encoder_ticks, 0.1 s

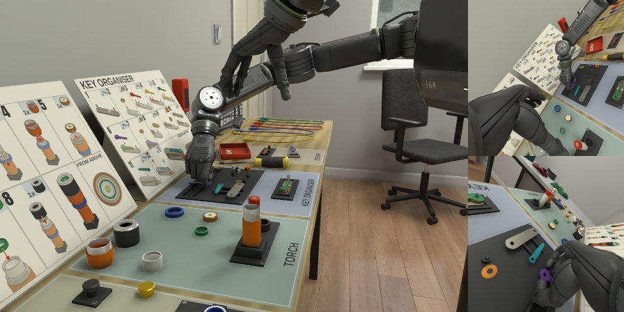R joints 77 28 -97 56 122 -51 -63, 618 -122 9, 0 0 -100, 25 97 0, 14, tips 14 20 91, 14 58 92, 6 37 62, -8 34 55, -18 33 50. L joints -57 140 61 103 104 -43 15, 541 93 242, 0 0 -100, -72 70 0, 81, tips 13 10 103, 18 -89 104, 3 -90 105, -11 -90 102, -24 -88 86. Torso joints 680. Base. Camera 661 693 307, -12 -95 -27, -99 13 -1
2929,2368,941,2689,3437,1469,1329,14,14,20,91,14,58,92,6,37,62,-8,34,55,-18,33,50,1402,3640,2742,3225,3227,1561,2223,81,13,10,103,18,-89,104,3,-90,105,-11,-90,102,-24,-88,86,680,0,0,2048

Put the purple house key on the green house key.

2929,2368,942,2689,3437,1469,1329,13,14,23,91,15,55,92,6,37,61,-8,34,55,-17,33,50,1402,3640,2742,3225,3227,1561,2223,81,13,10,103,18,-89,104,3,-90,105,-11,-90,102,-24,-88,86,680,0,0,2048
